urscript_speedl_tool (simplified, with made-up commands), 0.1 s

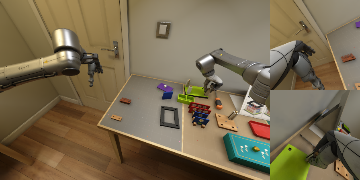R 516 502 571, 1 100 0, 97 -1 -25, 9, tips 15 32 135, 17 66 136, 7 48 68, -11 46 60. L -203 327 478, 0 100 0, -7 0 -100, 104, tips 9 10 133, 25 -112 135, 7 -113 135, -11 -113 131. Camera 566, 0 66 75, 100 0 0

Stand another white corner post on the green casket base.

right: speedl(in_tool([0.000, 0.000, 0.000, 0.00, 0.00, 0.00]), a=5)
right: rq_move(230)
right: set_thumb([0.000, 0.000, 0.000])
right: set_index([0.000, 0.000, 0.000])
right: set_middle([0.000, 0.000, 0.000])
right: set_ring([0.000, 0.000, 0.000])
left: speedl(in_tool([0.000, 0.000, 0.000, 0.00, 0.00, 0.00]), a=5)
left: rq_move(0)
left: set_thumb([0.000, 0.000, 0.000])
left: set_index([0.000, 0.000, 0.000])
left: set_middle([0.000, 0.000, 0.000])
left: set_ring([0.000, 0.000, 0.000])
